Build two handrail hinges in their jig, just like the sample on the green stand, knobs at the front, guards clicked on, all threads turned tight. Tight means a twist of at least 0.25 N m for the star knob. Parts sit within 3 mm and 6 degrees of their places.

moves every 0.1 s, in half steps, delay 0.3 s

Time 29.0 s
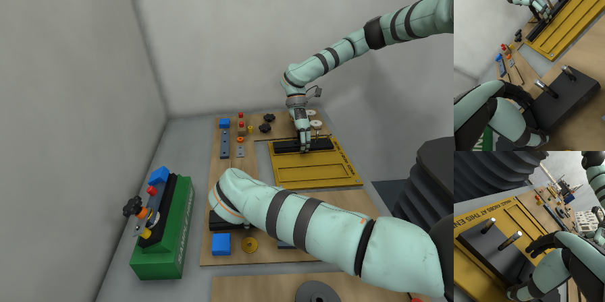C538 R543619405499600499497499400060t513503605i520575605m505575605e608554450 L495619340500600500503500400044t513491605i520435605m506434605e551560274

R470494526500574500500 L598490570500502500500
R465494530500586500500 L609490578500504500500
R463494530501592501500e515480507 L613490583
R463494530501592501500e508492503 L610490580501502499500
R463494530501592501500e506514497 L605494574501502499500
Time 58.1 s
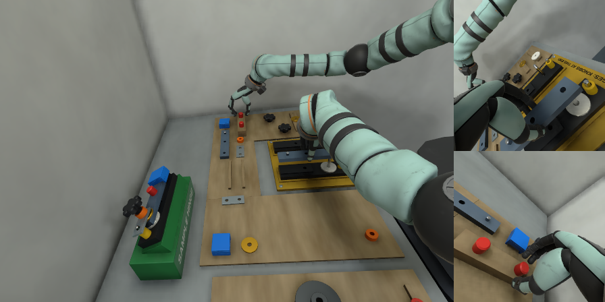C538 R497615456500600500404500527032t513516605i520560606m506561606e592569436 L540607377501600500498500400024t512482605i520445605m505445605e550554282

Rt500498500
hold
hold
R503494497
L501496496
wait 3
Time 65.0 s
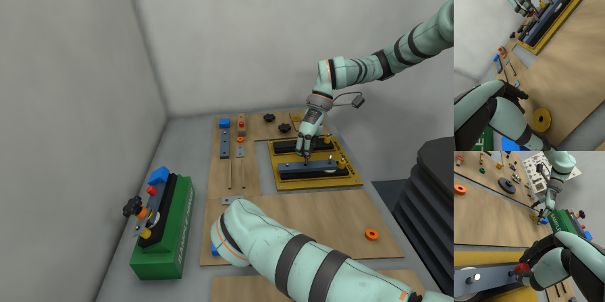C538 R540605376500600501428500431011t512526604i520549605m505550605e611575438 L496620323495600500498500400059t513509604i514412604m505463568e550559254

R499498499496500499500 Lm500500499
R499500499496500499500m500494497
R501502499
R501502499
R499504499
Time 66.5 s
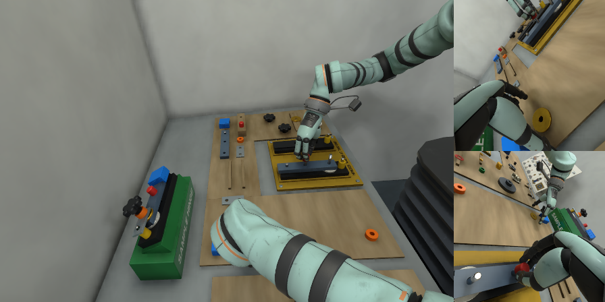C538 R539608376501600498428500431011t512526604i520549605m505550605e612576437 L496620323495600500498500400060t513510603i513411604m505463562e550559254

hold
hold
hold
Rt500505499i500498499m500497499
Rt500501500i500499500m500499500
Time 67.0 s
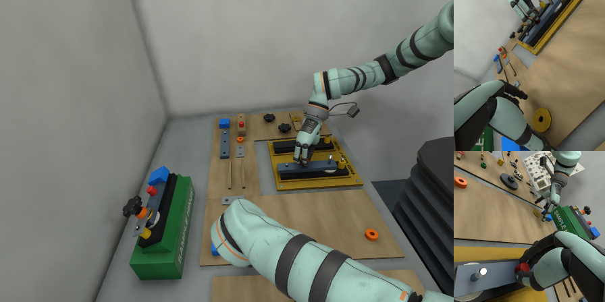C538 R539612376501600498428500431011t512526604i520549605m505550605e613578436 L496620323495600500498500400060t513510603i513411604m505463562e550559254

Rt500499500i500501500m500501500
Rt500498500i500502500m500502500
Rt500498500i500503500m500502500
Rt500497500i500503500m500503500
Rt500492500i500510500m500509500
Rt500488500i500514500m500513500
Rt500491500
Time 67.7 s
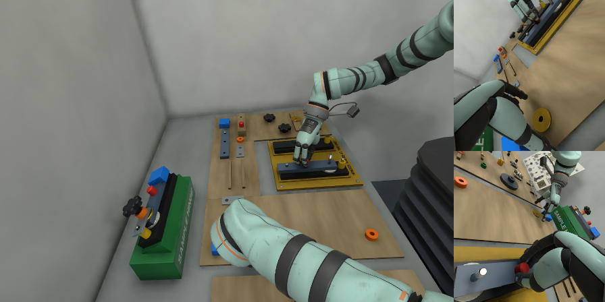C538 R539612376501600498428500431016t512524604i520552605m505553605e613578436 L496620323495600500498500400060t513510603i513411604m505463562e550559254

hold
hold
hold
R501492499t501500500
R501482499
R501460499e486488508
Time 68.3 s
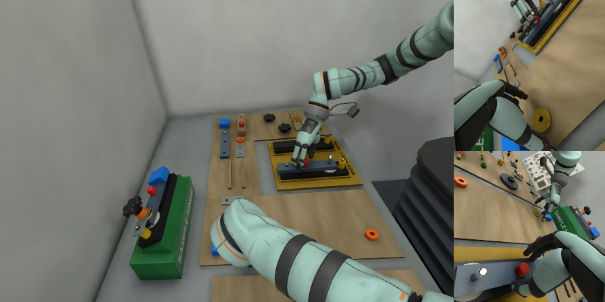C538 R539612376501600498428500431041t512512604i520566605m505566606e613578436 L496620323495600500498500400060t513510603i513411604m505463562e550559254

R503434500e476474518
R511434520500502500500e492462530
R524454551500506500500e532458536
R537482581500510500500e571460537
R546510606501512501500e603466526
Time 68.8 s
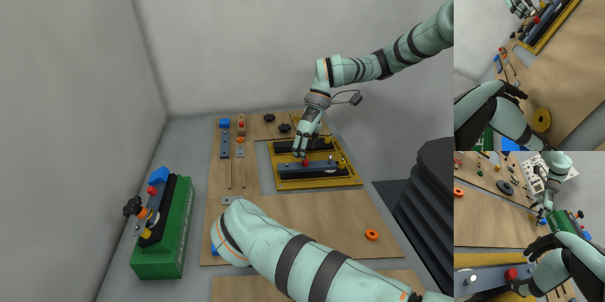C538 R539602376501600498428500431041t513513604i520566605m505566606e610575438 L496620323495600500498500400060t513510603i513411604m505463562e550559254

R550528618503514500500e612472512
R550534621503514500500e606476501
R550534621503514500500e596482490
R550534621503516500500e584486486
R547532615503514500500e567490483
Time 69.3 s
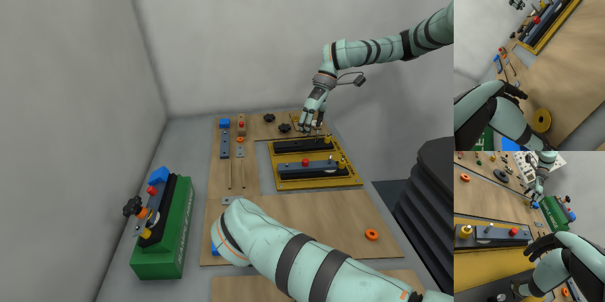C538 R550603403501600498421499439041t513513604i520566605m505566606e632565446 L496620323495600500498500400060t513510603i513411604m505463562e550559254

R545528604503512500500e548496484
R535524580503510500500
R522526548503506500500
R511518523503504500500
R506508506
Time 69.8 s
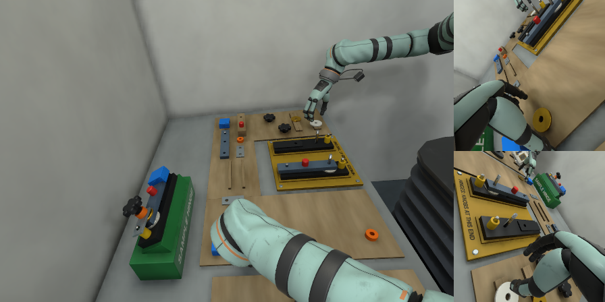C538 R562611433500600499414499449041t513513604i520566605m505566606e653561442 L496620323495600500498500400060t513510603i513411604m505463562e550559255

R503500500
hold
hold
R501500499t500494500i500505500m500505500
R501504499t500492500i500507500m500507500
R501508499
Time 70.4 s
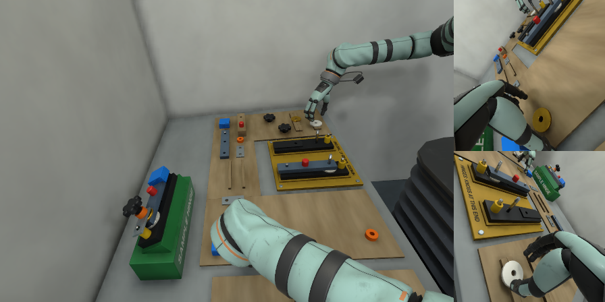C538 R564615438500600500413500451041t513513604i520566605m505566606e655562440 L496620323495600500498500400060t513510603i513411604m505463562e550560254

R501510499
R501516499t500499500
R501520499
R501518499
R501512499
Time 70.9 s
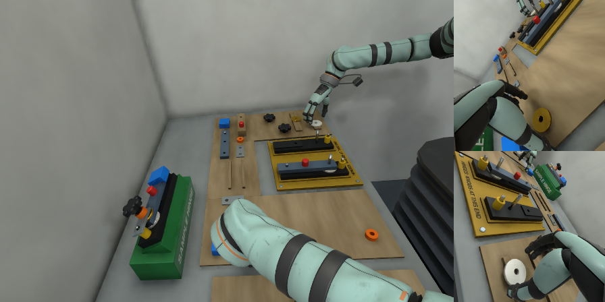C538 R564618438500600500413500451056t513505604i520573605m505573606e654564440 L496620323495600500498500400060t513510603i513411604m505463562e550560254

hold
hold
hold
Rt500506500i500495500m500495500
hold
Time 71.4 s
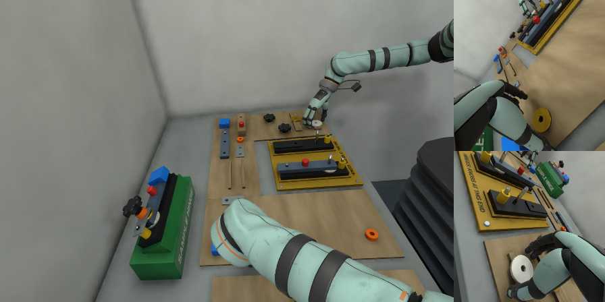C538 R564622438500600500413500451056t513505604i520573605m505573606e654566438 L496620323495600500498500400060t513510603i513411604m505463562e550560254

Rt500506500i500495500m500495500
Rt500505500i500495500m500495500
Rt500504500i500495500m500495500
Rt500504500i500495500m500495500
Rt500504500i500495500m500494500
Rt500499500i499500500m500497500
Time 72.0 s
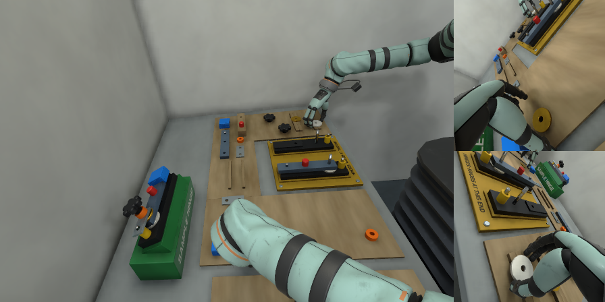C538 R564622438500600500413500451042t513512604i520566605m505566606e654566438 L496620323495600500498500400060t513510603i513411604m505463562e550560254

Rt500504500i499499500m500498499
Rt500508499i499498499
R501488496
R500470489500498500500t500507499i500496499m500497499
R495458472500494500500i500496500m500496499
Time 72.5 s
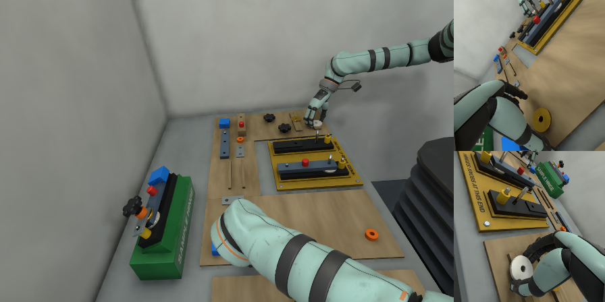C538 R564622438500600500413500451038t513513605i520564605m505563606e654566438 L496620323495600500498500400060t513510603i513411604m505463562e550560254

R490452449500488500500
R483446425500482500500e478484518
R478436405500478500500t501507499e461484523
R475436396500476500500e449484527
R475448399499476501500
